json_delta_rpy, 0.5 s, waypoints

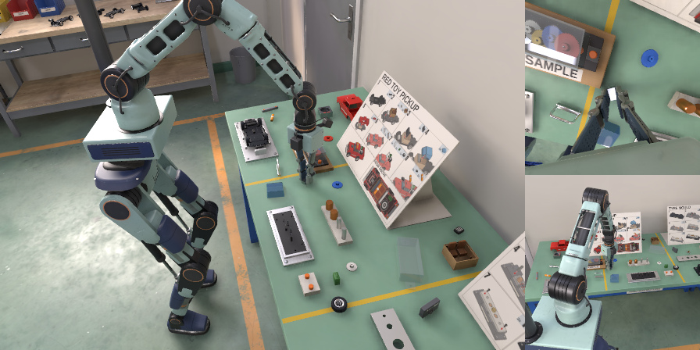R 547 -80 25, 0 -1 -100, 74 -68 0, 15. Base. Camera 517 -1055 835, -9 77 -63, 100 4 -9

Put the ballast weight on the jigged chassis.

{"arm": {"position": {"x": -1.7, "y": 2.4, "z": 34.8}, "grip": 0.00}}
